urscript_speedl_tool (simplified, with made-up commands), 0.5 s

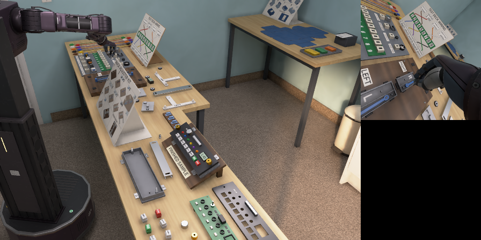R -433 757 1868, 3 100 4, 59 -5 81, 1, tips 13 33 104, 21 45 106, 5 48 105, -8 33 49, -17 32 45. Base. Camera 1707, 0 55 83, 100 0 0

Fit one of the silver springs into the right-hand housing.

speedl(in_tool([0.008, 0.044, 0.186, 0.00, -0.01, 0.02]), a=5)
rq_move(255)
set_thumb([0.000, 0.000, 0.000])
set_index([0.000, 0.000, 0.000])
set_middle([0.000, 0.000, 0.000])
set_ring([0.000, 0.000, 0.000])
set_little([0.000, 0.000, 0.000])
set_base([0.000, 0.000, 0.000])
